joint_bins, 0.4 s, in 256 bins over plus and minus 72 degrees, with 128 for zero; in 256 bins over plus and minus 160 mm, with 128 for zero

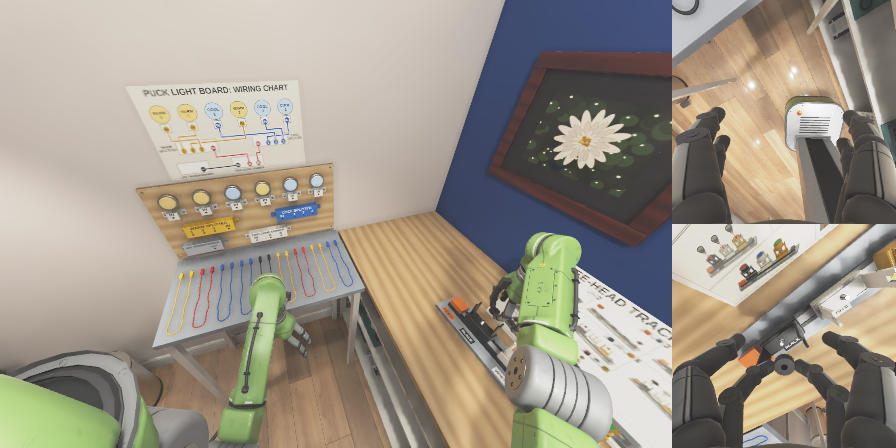R joints 21 22 61 22 130 134 -68, 583 -388 162, -1 0 -100, -100 5 1, 86, tips 18 -51 147, 18 51 146, -18 19 148, -18 -19 147. L joints 8 -30 56 90 67 -156 149, 391 244 78, 0 0 -100, 0 -100 0, 126, tips 18 74 147, 18 -74 147, -18 -74 147, -18 74 147. Torso joints 763. Base. Camera 119 19 782, 77 17 -62, 22 -98 0

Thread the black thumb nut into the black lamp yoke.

127 128 116 133 135 117 135 173 128 128 128 128 128 128 128 128 128 128 128 128 128 128 128 128 128 128 128 255 128 128 128 128 128 128 128 128 128 128 128 128 128 128 128 128
